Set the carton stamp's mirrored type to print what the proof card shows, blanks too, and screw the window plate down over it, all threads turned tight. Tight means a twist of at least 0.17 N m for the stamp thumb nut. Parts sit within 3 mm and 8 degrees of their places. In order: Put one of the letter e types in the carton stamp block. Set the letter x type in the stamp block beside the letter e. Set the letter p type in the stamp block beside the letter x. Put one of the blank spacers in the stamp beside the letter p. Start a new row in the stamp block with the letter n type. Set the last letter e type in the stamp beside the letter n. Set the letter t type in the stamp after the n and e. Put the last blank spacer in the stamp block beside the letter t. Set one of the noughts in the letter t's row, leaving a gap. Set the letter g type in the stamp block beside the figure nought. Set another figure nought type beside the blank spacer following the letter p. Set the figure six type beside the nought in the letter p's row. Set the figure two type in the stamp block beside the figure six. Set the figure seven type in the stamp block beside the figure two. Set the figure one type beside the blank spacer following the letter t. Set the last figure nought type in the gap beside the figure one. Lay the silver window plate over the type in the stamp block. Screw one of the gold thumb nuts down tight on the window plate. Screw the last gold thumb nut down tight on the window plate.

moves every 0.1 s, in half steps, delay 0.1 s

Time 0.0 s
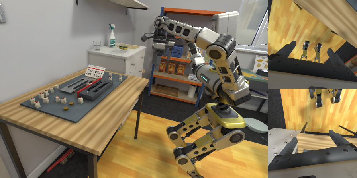C525 R566563523500600500501500400110e620523568 L532557439500600500499500600110e586519395

hold
R500496500 L500496500
R500488500e500488500 L500488500e500488500
R500476500e500474500 L500476500e500474500
R500466500e500464500 L500466500e500464500
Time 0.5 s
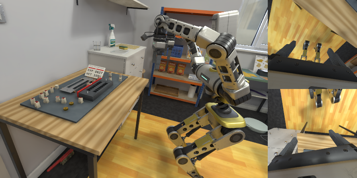C525 R566561523500600500501500400110e620522568 L532555439500600500499500600110e586518395

R500458500e500460500 L500456500e501460502
R500448500e501456497 L500448500e501458504
R500452500e501456497 L500452500e499460503
R500458500e500460500 L500460500e500460500
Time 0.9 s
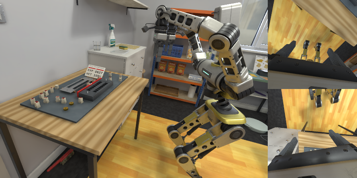C525 R566550523500600500501500400110e620513568 L532545439500600500499500600110e586509396

R500460500e500460500 L500462500e500460500
R500460500e500460500 L500458500e500460500
R500462500e500460500 L500460500e499460498
R500462500e498460501 L500462500e499460498
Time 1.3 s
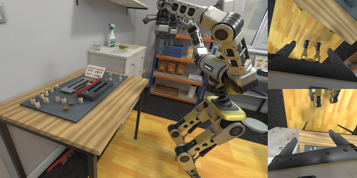C525 R566541523500600500501500400110e620504568 L532536439500600500499500600110e586501396

R500460500e500460500 L500462500e500460500
R500460500e500460500 L500460500e500460500
R500460500e500460500 L500460500e500460500
R500462500e500460500 L500462500e500460500
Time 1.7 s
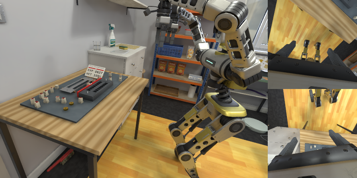C525 R566534523500600500501500400110e620495568 L532528439500600500499500600110e586492396

R500462500e500460500 L500462500e500460500
R500460500e500460500 L500458500e500460500
R500460500e500460500 L500458500e500460500
R500462500e498460501 L500464500e499460498
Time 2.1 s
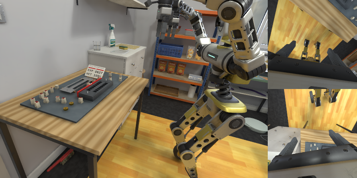C525 R566525523500600500501500400110e620486568 L532519439500600500499500600110e586483396

R500470500e499462503 L500472500e499460496
R500482500e499474503 L500482500e499470496
L500492500
hold
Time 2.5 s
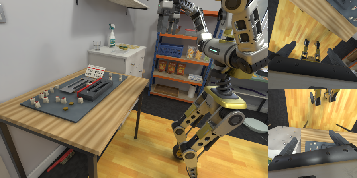C525 R566518523500600500501500400110e620479568 L532513439500600500499500600110e586475395

hold
hold
hold
B503500503
B510500510
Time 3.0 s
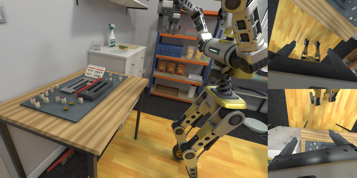C525 R566519523500600500501500400110e620479568 L532513439500600500499500600110e586475395

B519500519
B529501529
R496500498 L496502498 B538501538
B546502547
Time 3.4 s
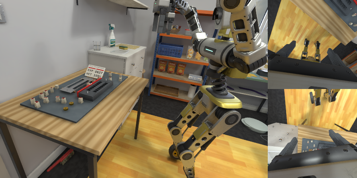C525 R552518517500600500508500400110e606479567 L524512431500600500492500600110e582475392

L498502497 B552503554
B558503559
R498500497 B562503563
B565504567
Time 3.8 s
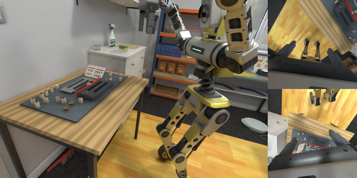C525 R521518498500600500525500403110e568479557 L507513408500600500475500597110e572475380

B567505569
B568505570
B567504569
B565504566
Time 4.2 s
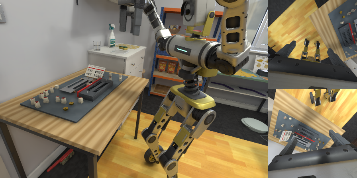C525 R486518466500600500545500411110e520478534 L492513376500600500455500589110e561475363

B561504562
B556503557
B549502551
B542502544
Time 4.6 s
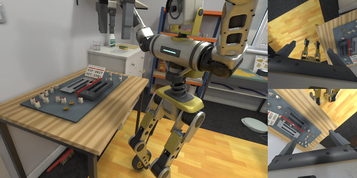C525 R462518434500600500561500421110e481478506 L484513346500600500439500579110e555475345

B534501535
B526501526
R501500504 B516500517
R502500506 L501498504 B507500508
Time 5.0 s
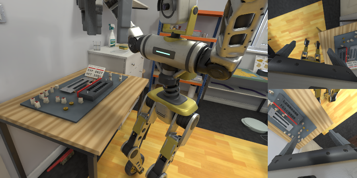C525 R451518414500600500568500427110e462478486 L482513330500600500432500573110e553475335

R503498505 B502500508
B501500519
L501500497 B503500534
R499500496 B505500547
